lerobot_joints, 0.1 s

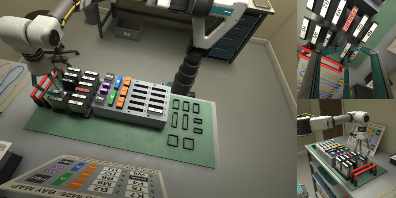R joints 117 75 -114 79 95 -90 4, 528 -653 945, 0 0 -100, 100 -1 0, 30, tips 0 -21 199, 19 11 199, -19 11 199. Torso joints 311. Base. Camera 870 -250 1538, -56 -1 -83, -16 98 10
{"j1.pos": 116.9, "j2.pos": 74.8, "j3.pos": -113.5, "j4.pos": 79.0, "j5.pos": 95.5, "j6.pos": -89.7, "j7.pos": 3.8, "grip.pos": 17, "thumb_x.pos": 0.0, "thumb_y.pos": -21.4, "thumb_z.pos": 199.3, "index_x.pos": 18.7, "index_y.pos": 10.7, "index_z.pos": 199.4, "middle_x.pos": -18.6, "middle_y.pos": 10.6, "middle_z.pos": 199.4, "t1.pos": 311.2, "forward.pos": 0.0, "left.pos": 0.0, "turn_left.pos": 0.0}

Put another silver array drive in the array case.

{"j1.pos": 115.9, "j2.pos": 74.9, "j3.pos": -113.6, "j4.pos": 79.2, "j5.pos": 95.4, "j6.pos": -88.6, "j7.pos": 3.8, "grip.pos": 12, "thumb_x.pos": 0.0, "thumb_y.pos": -16.4, "thumb_z.pos": 199.3, "index_x.pos": 14.7, "index_y.pos": 8.7, "index_z.pos": 199.4, "middle_x.pos": -14.4, "middle_y.pos": 8.5, "middle_z.pos": 199.4, "t1.pos": 311.2, "forward.pos": 0.0, "left.pos": 0.0, "turn_left.pos": 0.0}
